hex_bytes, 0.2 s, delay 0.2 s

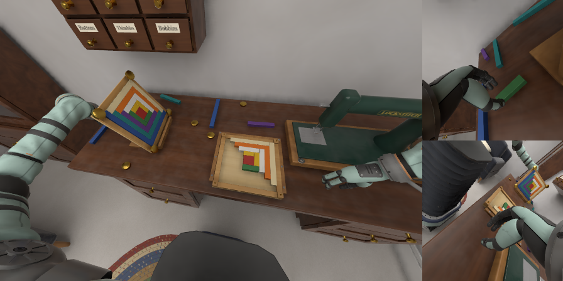R 348 437 134, 0 100 0, -98 0 19, 26, tips 13 20 104, 20 59 105, 6 59 105. L -479 472 464, 0 100 0, 14 0 -99, 32, tips 13 -17 104, 20 -61 105, 5 -62 105. Base. Head 11 41. Camera 514, -4 81 58, 100 5 0

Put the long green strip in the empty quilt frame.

800800800800800800AEB8008008008008008008008008007F580580E8008008009B8800800800800800800800800800800800800800800
